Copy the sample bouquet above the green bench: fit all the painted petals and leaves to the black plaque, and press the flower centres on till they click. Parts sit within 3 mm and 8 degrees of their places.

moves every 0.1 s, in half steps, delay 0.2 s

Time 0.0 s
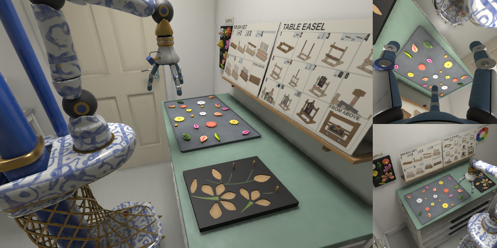C529 R482553422499600499453500588142t500418647i571541647m429541647e405473402

hold
B502503497
B507512489
B514524478
B520535468
B526543460
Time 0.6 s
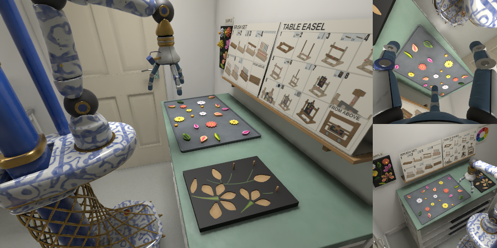C529 R483553423499600499455500589142t500418647i571541647m429541647e405473405

B530548454
B531550452
B531551452
B529547455
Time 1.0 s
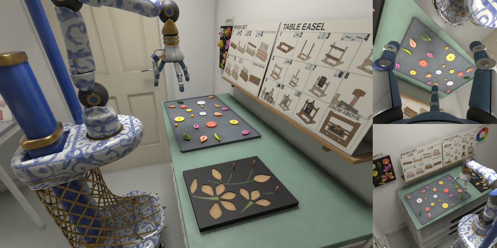C529 R487553434499600499466500594142t500418647i571541647m429541647e407473423

B525541461
B519532470
B513522480
B506511491
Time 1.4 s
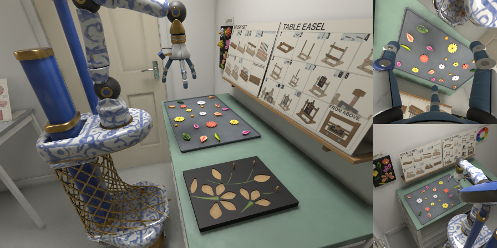C529 R493553443499600499478501598142t500418647i571541647m429541647e413473444

hold
hold
hold
hold
